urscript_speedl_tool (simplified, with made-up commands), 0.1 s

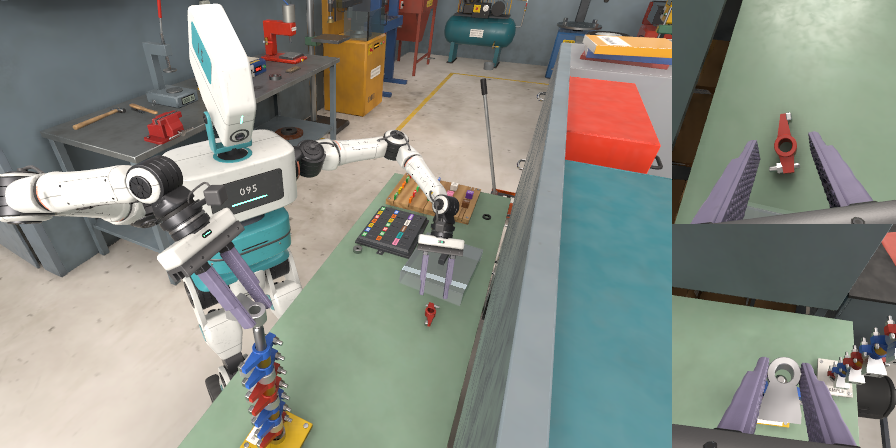R -135 496 450, 52 81 -27, -45 0 -89, 35. L 287 841 836, -14 81 -57, -97 0 23, 57. Base. Camera 917, 0 58 82, 100 0 0

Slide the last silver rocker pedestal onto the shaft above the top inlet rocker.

right: speedl(in_tool([-0.047, -0.001, 0.058, 0.00, 0.00, 0.00]), a=5)
right: rq_move(254)
left: speedl(in_tool([-0.012, -0.002, 0.102, 0.00, 0.00, 0.00]), a=5)
left: rq_move(142)
set_base([0.000, 0.000, 0.00])
